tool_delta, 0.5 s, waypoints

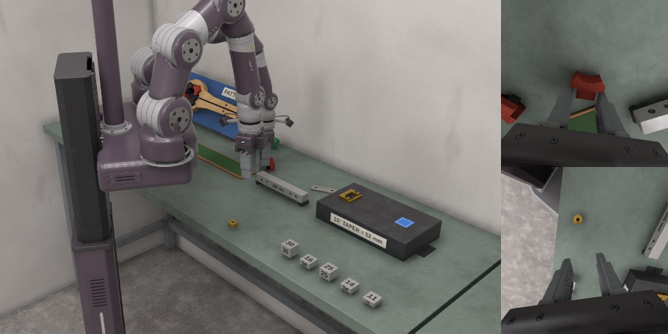R -1 769 1539, 0 100 0, 42 0 91, 38. L 50 923 1935, -1 100 -1, 13 -1 -99, 37. Base. Camera 961, 0 44 90, 100 0 0

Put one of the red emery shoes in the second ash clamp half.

R500500500 L500500479500500500463 B500500500
